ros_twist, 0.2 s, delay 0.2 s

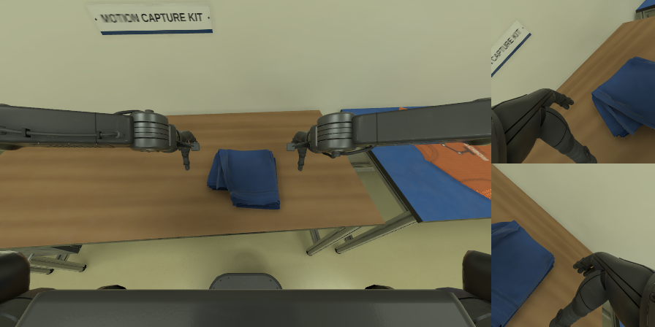R 471 -164 1052, 1 0 -100, 100 -1 1, 81, tips 12 -10 103, 18 89 104, 3 90 105, -11 90 102, -23 86 87. L 473 174 1052, 1 0 -100, -100 0 -1, 81, tips 12 11 103, 20 -89 104, 5 -89 105, -8 -34 55, -18 -32 50. Base. Head 0 52. Camera 129 0 1442, 62 0 -79, 0 -100 0

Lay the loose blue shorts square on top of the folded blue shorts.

right_twist: {linear: {x: -0.002, y: -0.001, z: -0.002}, angular: {x: 0.00, y: 0.00, z: 0.00}}
right_gripper: {position: 0.081}
right_thumb: {thumb_x: 0.000, thumb_y: 0.000, thumb_z: 0.000}
right_index: {index_x: 0.000, index_y: 0.000, index_z: 0.000}
right_middle: {middle_x: 0.000, middle_y: 0.000, middle_z: 0.000}
right_ring: {ring_x: 0.000, ring_y: 0.000, ring_z: 0.000}
right_little: {little_x: 0.000, little_y: 0.000, little_z: 0.000}
left_twist: {linear: {x: -0.003, y: 0.001, z: 0.000}, angular: {x: 0.00, y: 0.00, z: 0.00}}
left_gripper: {position: 0.081}
left_thumb: {thumb_x: 0.000, thumb_y: 0.000, thumb_z: 0.000}
left_index: {index_x: 0.000, index_y: 0.000, index_z: 0.000}
left_middle: {middle_x: 0.000, middle_y: 0.000, middle_z: 0.000}
left_ring: {ring_x: 0.000, ring_y: 0.000, ring_z: 0.000}
left_little: {little_x: 0.000, little_y: 0.000, little_z: 0.000}
cmd_vel: {linear: {x: 0.000, y: 0.000}, angular: {z: 0.00}}
head: {pan: 0.00, tilt: 0.00}
